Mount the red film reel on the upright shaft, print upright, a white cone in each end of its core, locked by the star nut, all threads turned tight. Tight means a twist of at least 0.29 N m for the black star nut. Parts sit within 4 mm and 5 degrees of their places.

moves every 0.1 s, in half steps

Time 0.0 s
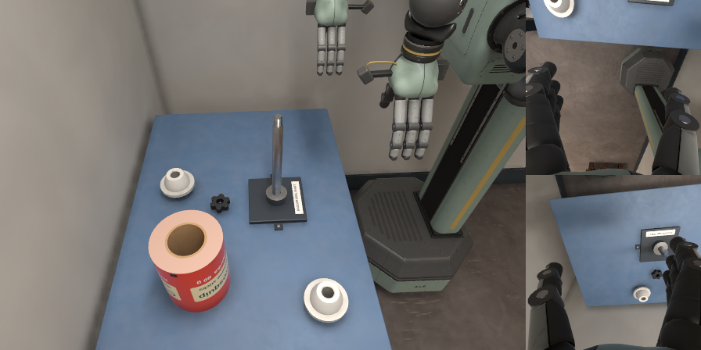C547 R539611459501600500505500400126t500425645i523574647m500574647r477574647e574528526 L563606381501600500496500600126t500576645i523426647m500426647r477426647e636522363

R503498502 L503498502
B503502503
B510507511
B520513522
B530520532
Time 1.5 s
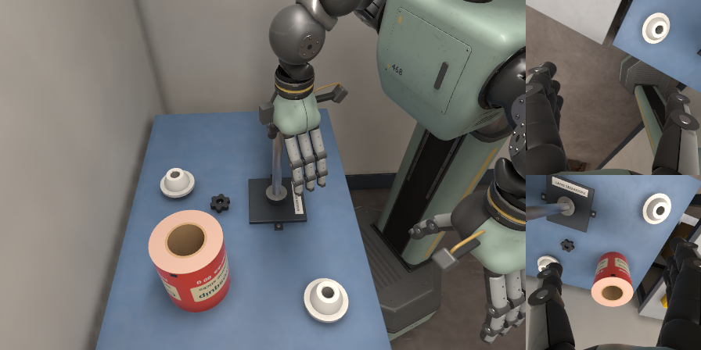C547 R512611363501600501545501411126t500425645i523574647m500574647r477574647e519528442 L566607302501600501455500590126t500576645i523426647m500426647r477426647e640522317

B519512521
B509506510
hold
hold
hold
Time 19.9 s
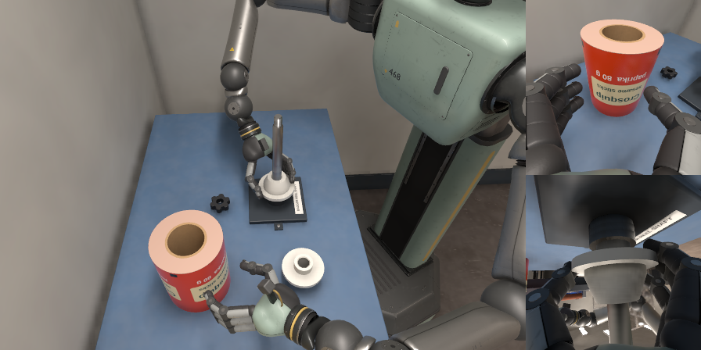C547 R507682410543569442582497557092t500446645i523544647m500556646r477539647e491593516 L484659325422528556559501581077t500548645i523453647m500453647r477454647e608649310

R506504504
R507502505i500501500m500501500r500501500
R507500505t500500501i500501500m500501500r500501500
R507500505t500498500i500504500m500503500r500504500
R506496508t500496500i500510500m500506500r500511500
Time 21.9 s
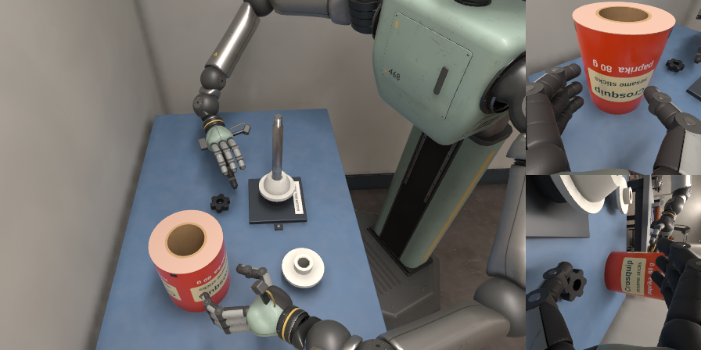C547 R476673408537534413498407463104t500439645i523558647m500560647r477557647e497602523 L482667327423530556560504580077t500548645i523453647m500453647r477454647e606650312

R423504420521536416500t500504500i500496500m500495500r500495500 L499512503
R420504415523530415500t500504500i500496500r500495500 L501512502
R418502411523528415500t500505500i500496500m500495500r500495500 L501512502503500501500
R422502409525524414500t500507500i500496500r500495500 L501512502
R427502411525518416500t500509500i500496500r500495500 L502510504502500499500
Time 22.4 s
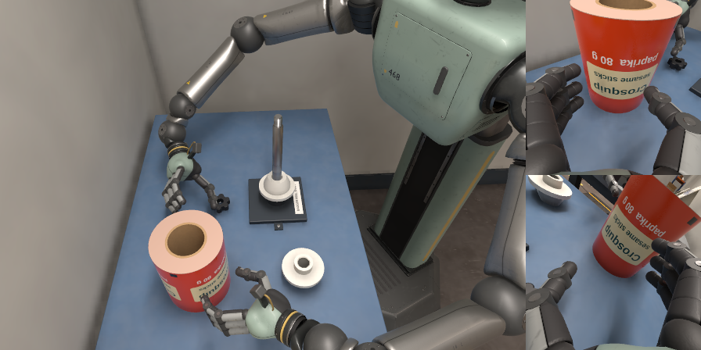C547 R456674387538524410431443456092t500444645i523553647m500554647r477550647e488617496 L481670327423530556560503580077t500548645i523453647m500453647r477454647e606651313

R439500421524514423500t500503500i500496500m500496500e482520351 L501508502502498499500
R455498440523510437500t500502500i500495500 L501506502503498501500
R475498463519506453500t500501500m500496500 L503502501503500501500
R490496480514504464500t500503500m500496500 L503500501
R496496493508502480500t500500499i500499500m500501500 L503500501
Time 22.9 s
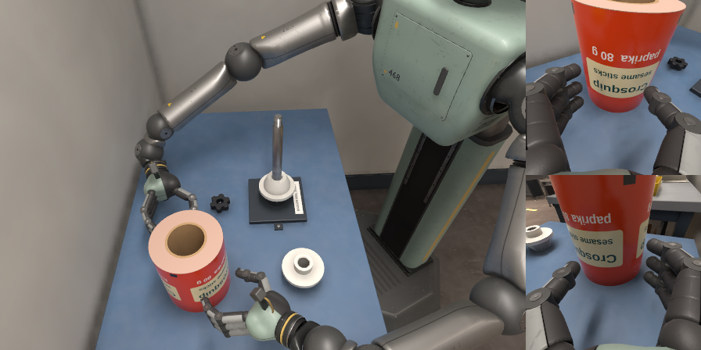C547 R445675372543518411410500457082t500449645i523547647m500548647r477547647e486620465 L481672327423529557559501580077t500548645i523453647m500453647r477454647e606652313

Rt500505500i500497500m500498500r500497500
Rt500501500i500499500m500499500r500499500
Rt500502500i500499500m500499500
Ri500501500m500499500r500501500
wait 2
R505498502r500501500
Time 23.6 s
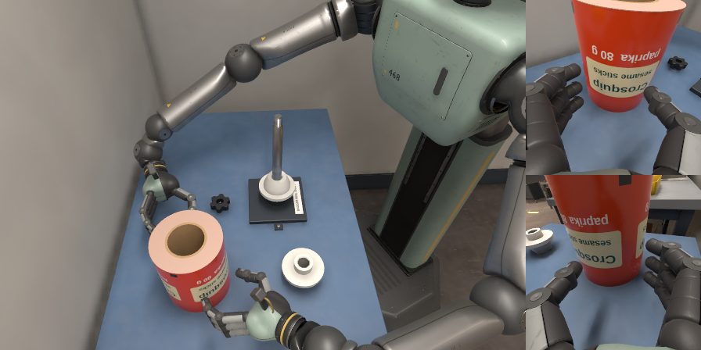C547 R444675372543518411410501457079t500451645i523547647m500548647r477546647e486619463 L481672327423529557559501581077t500548645i523453647m500453647r477454647e606652313

hold
R504498503
hold
hold
R518496487498500501500 L489502519
R532494471 L477506534
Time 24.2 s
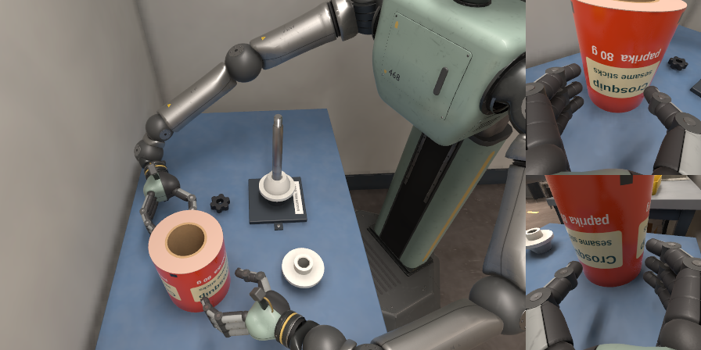C547 R445675372543518411410500457079t500451645i523547647m500548647r477547647e486620464 L481672327423529556559501581077t500548645i523453647m500453647r477454647e605652314

R537492466 L474506537
R531492469498502501500 L478504533500498500500
R526496471 L480504528
R522500473 L478504524
R522500471 L478506524
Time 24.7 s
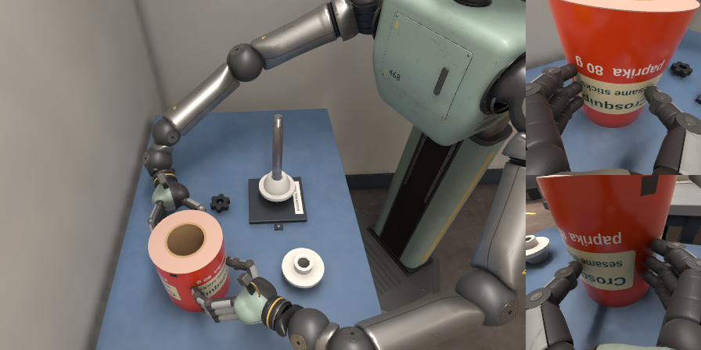C547 R452674363541517410409499459080t500451645i523552646m500548647r477547647e487622467 L474674335422529556558501581078t500549645i523449646m500453647r477453647e601654318

R524502468i500494501 L475508526i500505501
R525502470t500502500i500495501m500498500r500499500 L477508525i500508501
Rt500505500i500493501m500495500r500496500 Li500510501
R526502471t500505501 Li500506501
Lt500495501m500503500r500502500
R528496471 L484502526498502501500t500494501m500504501r500503500
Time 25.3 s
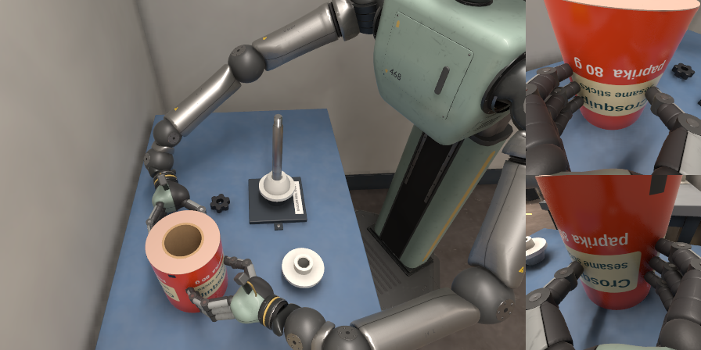C547 R452674363540517410409499460081t500453644i523556645m500552646r477548646e487622466 L473674336422528556558501581080t500549644i523446645m500451646r477454647e600654318

R532472471497490504500 L484476530496504504500
R535442472491486509500 L484444535489504510500i500507502
R542414472480486519500 L487418542482502522500
R553402481473488527500 L498406550476504532500
R560406486470488530500 L505410555474506533500
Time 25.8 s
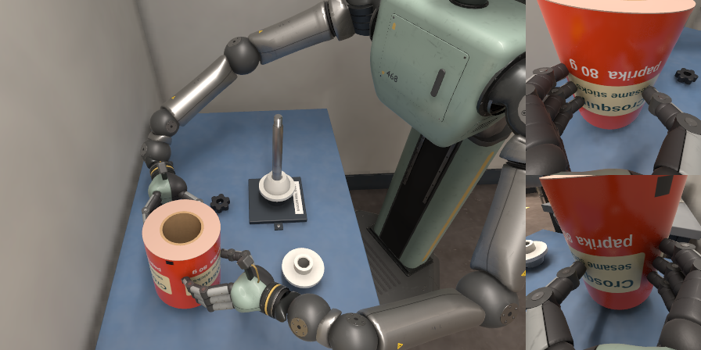C547 R452663363539514409410485459082t500456644i523560644m500556645r477552646e486620477 L473663337418525552556516581080t500546644i523441645m500448646r477454647e604655318

R559410484470486530500 L504414554475506535500
R559414484470486530500 L502420555475504535500
R562416485470486530500 L503422556474506533500
R564418490470486530500 L508422561474506533500
R568416493470484530500 L511422564474506533500
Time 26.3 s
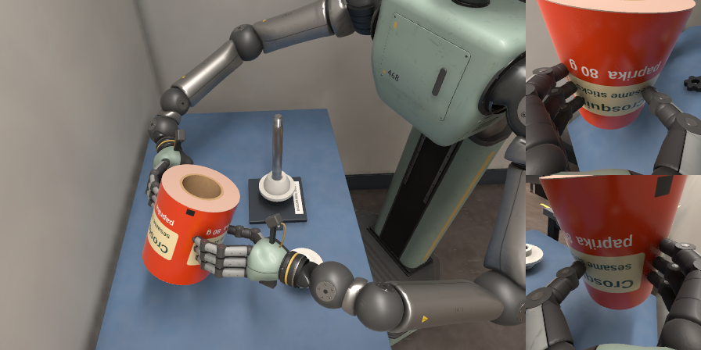C547 R457644369537503407419452466082t500456644i523560644m500556645r477552646e488619493 L479644343412513547546548574080t500546644i523441645m500447646r477454647e613658320

R570418497473484531500 L512424565474506533500
R569418495471486532500 L511426564474506533500
R570424497471486532500 L513428563473508531500
R571426499473484531500 L513430563471508532500
R570426501473484531500 L514432564471506532500
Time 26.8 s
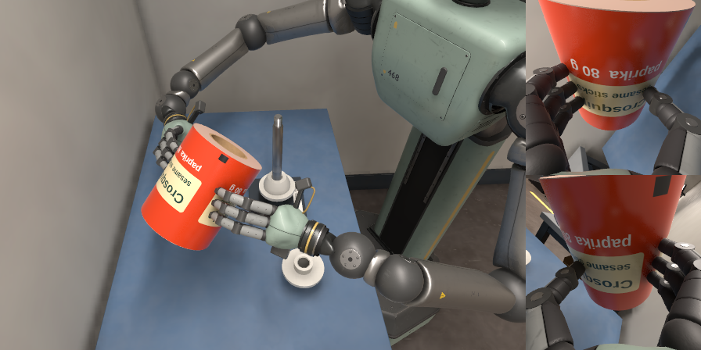C547 R463629376539493408435428477082t500455644i523559644m500555645r477551646e491617504 L485629351411500546531572561081t500546644i523442645m500448646r477455646e619660322

R568430502474486533500 L514436564472506529500
R569432504474486533500 L514436564470506530500
R567432505473486531500 L515438562470506530500
R566436503475488530500 L515442562472506529500
R564438504476488532500 L512444561472504529500
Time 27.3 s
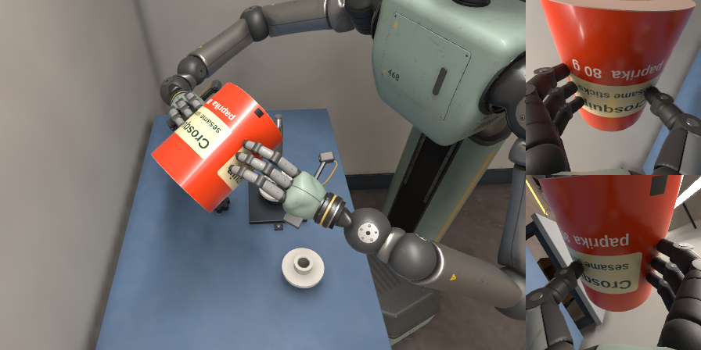C547 R470614385545483413457410495082t500454644i523557645m500554645r477550646e494615512 L493614360414486549509590542082t500548644i523443645m500448646r477455646e622661323

R563442507474488533500 L512446561470504530500
R563446507474490533500 L512450561469504528500
R561448506476490532500 L511452559469504528500
R558450505476490532500 L510454557471502528500
R557454503476492532500 L509458554471502528500
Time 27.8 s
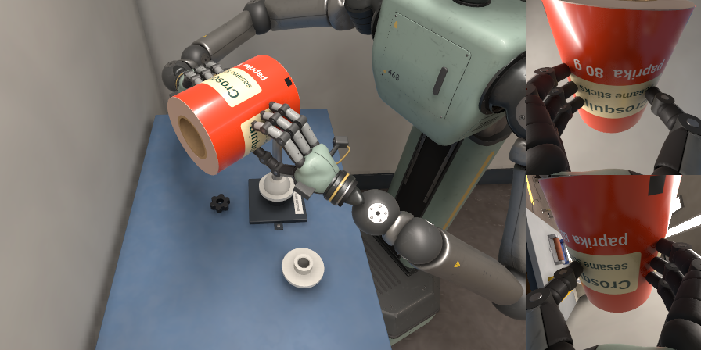C547 R477603394553476419483403517083t500453644i523556645m500553645r477550646e496612517 L500603369420476554484597519083t500549644i523443645m500448646r477454646e622660322

R555454504476492532500 L507458555469502528500
R554458505476492532500 L506462553471502528500
R553462503476492532500 L506466553471500528500
R553464503475494530500 L505468551471500528500
R550468502475494530500 L504468549471500528500
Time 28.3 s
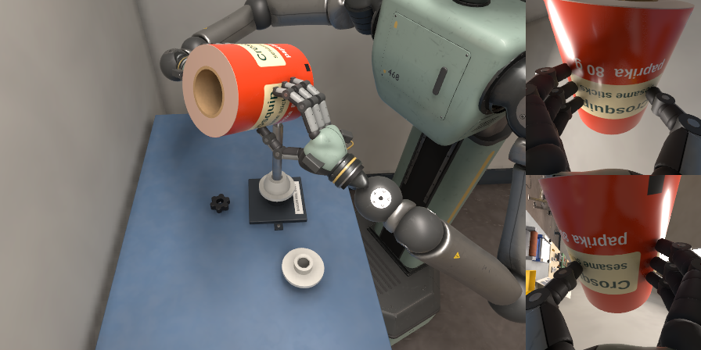C547 R482594402563473427510410542083t500452644i523556645m500553645r477550646e497610520 L506595378428469563456590494084t500550644i523444645m500448646r477454646e620659321

R547470501475494530500 L502472548471500528500
R547472499477496529500 L501474547471500528500
R545476500477496529500 L500478545473498527500
R545478500475496530500 L500480545473498527500
R544480498475498530500 L499480543471498528500
